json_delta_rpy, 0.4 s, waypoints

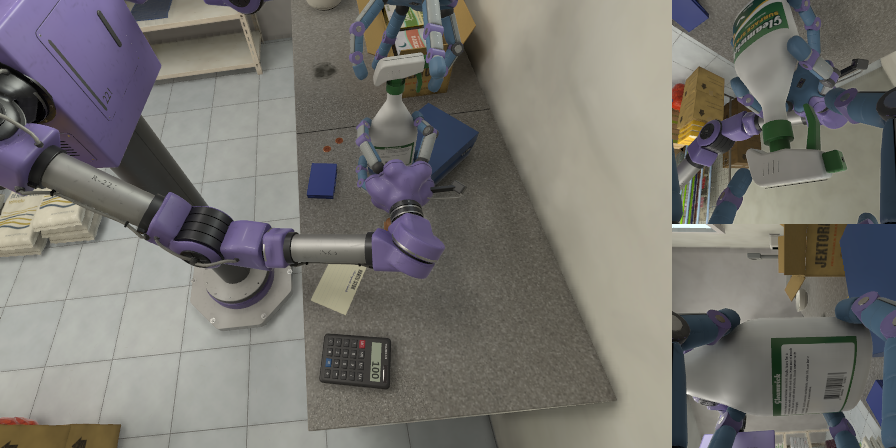R 691 -105 225, -10 99 -7, -70 -12 -71, 132, tips 0 -72 179, 82 -3 179, -3 80 179, -69 0 179. L 699 -101 385, -21 -59 -78, 94 9 -33, 115, tips 0 68 179, 144 0 159, 0 -67 179, -143 0 160. Camera 643 -638 803, -9 49 -86, 100 3 -9

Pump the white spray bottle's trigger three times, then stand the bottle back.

{"right": {"position": {"x": 1.7, "y": -2.1, "z": 1.0}, "rotation": {"roll": 0.0, "pitch": 0.0, "yaw": -1.0}, "grip": 0.60, "thumb": {"thumb_x": 0.0, "thumb_y": 8.2, "thumb_z": -0.4}, "index": {"index_x": -39.0, "index_y": 10.6, "index_z": -5.0}, "middle": {"middle_x": 6.4, "middle_y": -37.1, "middle_z": -5.0}, "ring": {"ring_x": 21.9, "ring_y": 1.6, "ring_z": -3.9}}, "left": {"position": {"x": 7.6, "y": 34.7, "z": 40.8}, "rotation": {"roll": -0.2, "pitch": -0.6, "yaw": 1.5}, "grip": 0.57, "thumb": {"thumb_x": 0.0, "thumb_y": -1.1, "thumb_z": 0.0}, "index": {"index_x": 2.0, "index_y": 0.0, "index_z": -2.0}, "middle": {"middle_x": 0.2, "middle_y": 0.5, "middle_z": 0.1}, "ring": {"ring_x": -2.7, "ring_y": 0.0, "ring_z": -2.4}}}
